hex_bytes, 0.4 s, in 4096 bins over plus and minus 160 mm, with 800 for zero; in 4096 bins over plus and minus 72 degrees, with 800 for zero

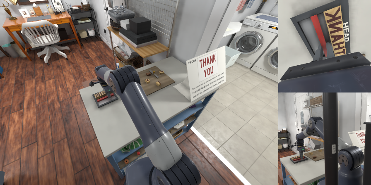R -226 662 585, -1 100 0, -53 -1 85, 15. Base. Head -12 47. Camera 688, 0 73 68, 100 0 0

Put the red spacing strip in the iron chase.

7FD80781F800800800C63800800800800800
